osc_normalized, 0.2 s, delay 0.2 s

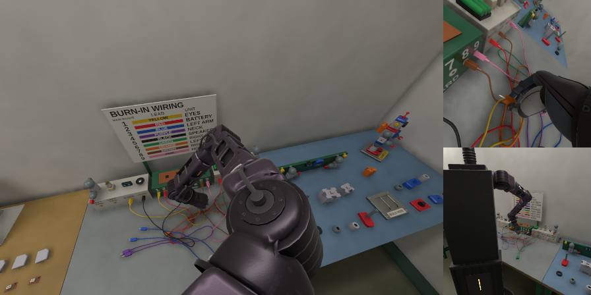R 348 -311 67, 17 6 -98, -79 -59 -17, 7, tips 14 28 105, 21 47 106, 5 47 105, -9 36 47, -18 35 43. Base. Head -60 46. Camera 91 -73 794, 35 -60 -72, -87 -50 0

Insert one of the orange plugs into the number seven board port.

[0.119, -0.125, -0.004, -0.005, -0.018, 0.033, 1.00, 0.000, 0.000, 0.000, 0.000, 0.000, 0.000, 0.000, 0.000, 0.000, 0.000, 0.000, 0.000, 0.000, 0.000, 0.000, 0.000, 0.000, 0.000, 0.000, 0.000]
